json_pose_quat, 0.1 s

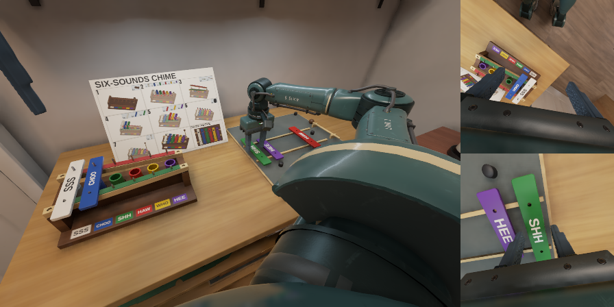R 384 -536 43, -1 -1 -100, 38 92 -1, 48. L 352 -2 369, 0 0 -100, 0 100 0, 110. Base. Head -48 38. Camera 87 -64 440, 52 -59 -62, -75 -67 0
{"right": {"position": [0.384, -0.536, 0.043], "rotation": [0.002, -0.196, -0.981, 0.004], "gripper": 0.048}, "left": {"position": [0.352, -0.002, 0.369], "rotation": [0.000, 0.000, 1.000, 0.000], "gripper": 0.110}, "base": [0.000, 0.000, 0.000], "head": [-0.842, 0.670]}

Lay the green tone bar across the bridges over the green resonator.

{"right": {"position": [0.382, -0.538, 0.030], "rotation": [0.002, -0.200, -0.980, 0.004]}, "left": {"position": [0.353, -0.002, 0.369]}, "head": [-0.840, 0.669]}
